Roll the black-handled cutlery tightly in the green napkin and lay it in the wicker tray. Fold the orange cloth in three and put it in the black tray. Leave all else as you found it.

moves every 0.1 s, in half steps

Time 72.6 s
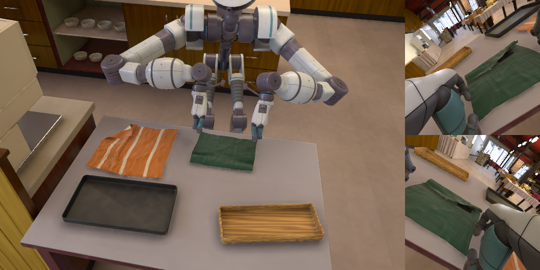C542 R501738525499600495481495402019t524531633i525586635m509554593e397700587 L563739513499600495519505598019t524469633i526414635m509446593e668724587

R518544487 L486542493
R511534493 L491536496
R504528499 L498526499
R500518500 L500516500
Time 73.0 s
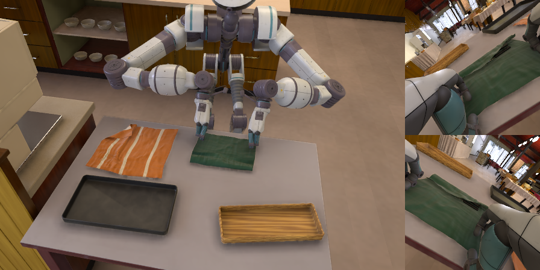C542 R504746523499600495481495402019t524531633i525586635m509554593e399704586 L561747511499600495519505598020t524469633i526414635m509446593e667728588

R500512500 L500512500
hold
Rt500499501
hold
Lt500501502
Rt500501501i500498500 Lt501500501i500502500
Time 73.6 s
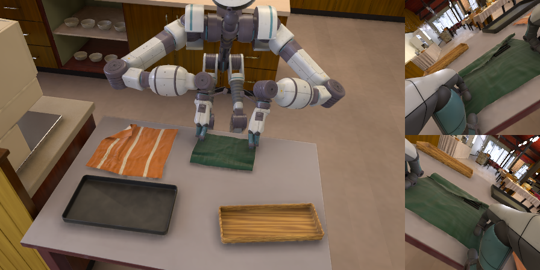C542 R504747523499600495481495402019t524531632i525586635m509554593e399704586 L561747512499600495519505598019t524469632i526414635m509446593e667728588

R499506496t500504501i500495500 L501508496t500496501i500505500e502496500
R498506490 L500508490e501496498
R496506483i501495500 L498506484i500505500
R495506479i501495500 L495506481i500505500
